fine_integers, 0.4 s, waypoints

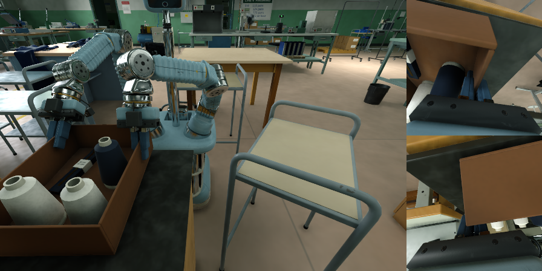R 620 -217 76, 75 1 -66, -2 100 0, 9. L 642 19 59, 39 1 -92, -1 100 0, 9. Camera 1024 185 359, -85 -1 -53, -1 100 0
61968,-21657,7618,-164,22900,125,913,64216,1882,5948,-177,27421,53,914

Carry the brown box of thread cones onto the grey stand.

61973,-21771,9967,-155,22715,115,0,64238,1850,8279,-172,27216,64,0
